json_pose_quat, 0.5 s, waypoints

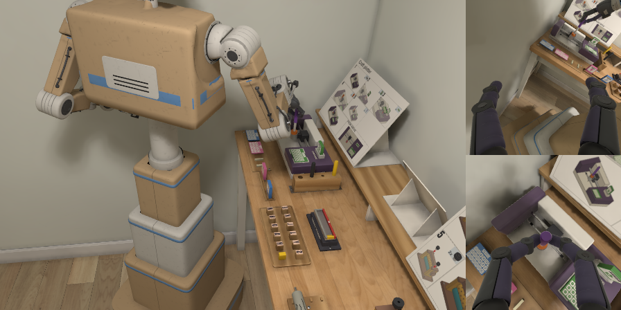R 490 -327 977, 59 -15 -79, -21 -98 3, 8, tips 0 -10 144, 0 14 145. L 217 156 979, 62 -63 -46, -48 -77 41, 126, tips 0 75 146, 0 -74 147. Base. Camera -937 -727 1805, 73 36 -58, 44 -90 1
{"right": {"position": [0.490, -0.327, 0.977], "rotation": [0.047, 0.941, -0.097, 0.320], "gripper": 0.008, "thumb": [0.000, -0.010, 0.144], "index": [0.000, 0.014, 0.145]}, "left": {"position": [0.217, 0.156, 0.979], "rotation": [0.310, 0.843, -0.133, 0.419], "gripper": 0.126, "thumb": [0.000, 0.075, 0.146], "index": [0.000, -0.074, 0.147]}, "base": [0.000, 0.000, 0.000]}

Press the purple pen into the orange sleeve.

{"right": {"position": [0.490, -0.327, 0.939], "gripper": 0.000, "thumb": [0.000, 0.016, 0.129], "index": [0.000, -0.027, 0.118]}, "left": {"position": [0.218, 0.155, 0.979], "rotation": [0.311, 0.843, -0.133, 0.419]}}
